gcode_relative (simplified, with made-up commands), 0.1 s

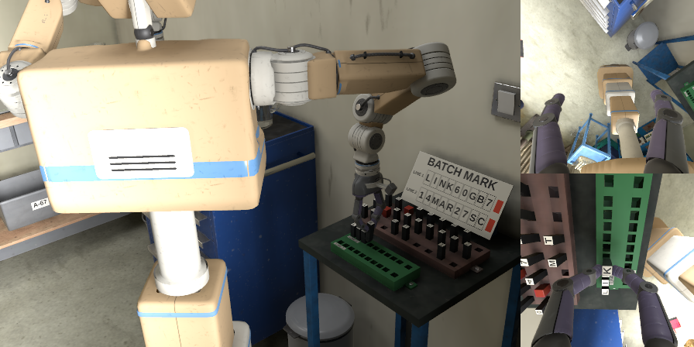R 200 -450 88, -5 -3 -100, -64 77 1, 8, tips 0 -13 146, 0 12 146. L 396 98 389, 0 0 -100, 0 -100 0, 126, tips 0 75 146, 0 -74 147. Base. Camera -1059 -342 859, 89 11 -44, 9 -99 -8

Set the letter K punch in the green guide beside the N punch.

T1 G91 G1 X1.5 Y0.4 Z-1.9 A-0.6 B1.1 C-0.1 S0.0
T2 G91 G1 X1.7 Y0.8 Z-0.6
M100 (base) -0.2 -0.1 -0.1
